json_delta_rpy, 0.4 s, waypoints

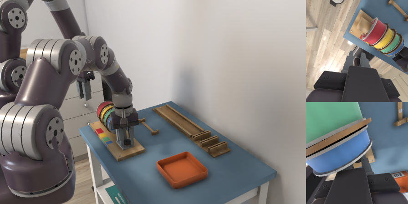R 399 167 41, 0 0 -100, 98 -22 0, 27. L 318 358 178, 0 0 -100, 36 -93 0, 23. Base. Camera 30 -762 681, 42 80 -44, 87 -49 -5

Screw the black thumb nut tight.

{"right": {"position": {"x": -0.1, "y": 0.5, "z": 0.0}, "rotation": {"roll": 0.3, "pitch": 0.2, "yaw": -56.7}, "grip": 0.23}, "left": {"position": {"x": 0.1, "y": 0.2, "z": 0.0}}}
